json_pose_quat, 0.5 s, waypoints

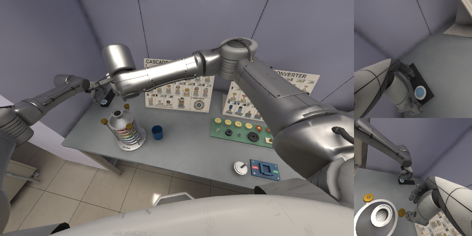R 585 165 1071, 0 0 -100, 86 51 0, 30, tips 15 28 134, 25 73 135, 7 74 135, -11 43 71. L 815 378 863, 0 0 -100, -93 37 0, 75, tips 11 -5 134, 26 -97 135, 7 -97 135, -11 -44 71. Base. Camera 130 -9 1485, 58 -10 -81, -16 -99 0
{"right": {"position": [0.585, 0.165, 1.071], "rotation": [0.001, -0.496, -0.868, -0.001], "gripper": 0.030, "thumb": [0.015, 0.028, 0.134], "index": [0.025, 0.073, 0.135], "middle": [0.007, 0.074, 0.135], "ring": [-0.011, 0.043, 0.071]}, "left": {"position": [0.815, 0.378, 0.863], "rotation": [0.001, 0.562, -0.827, -0.001], "gripper": 0.075, "thumb": [0.011, -0.005, 0.134], "index": [0.026, -0.097, 0.135], "middle": [0.007, -0.097, 0.135], "ring": [-0.011, -0.044, 0.071]}, "base": [0.000, 0.000, 0.000]}

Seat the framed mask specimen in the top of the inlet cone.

{"right": {"position": [0.585, 0.164, 1.071], "ring": [-0.011, 0.043, 0.070]}, "left": {"position": [0.816, 0.379, 0.859], "gripper": 0.065, "thumb": [0.012, -0.011, 0.134], "index": [0.026, -0.090, 0.135], "middle": [0.007, -0.090, 0.135]}}
